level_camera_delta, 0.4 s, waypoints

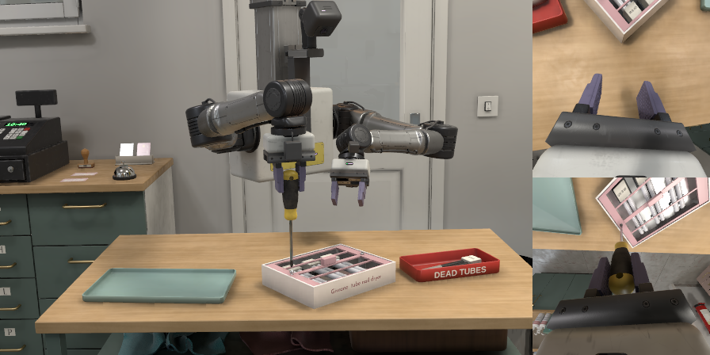R 38 262 1238, 0 100 0, 99 0 17, 31. L 194 370 1555, -18 76 -62, -96 0 28, 56. Base. Camera 496, -1 19 98, 100 3 0

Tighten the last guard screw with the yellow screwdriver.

R500500500500479500491 L500500500 B500500500
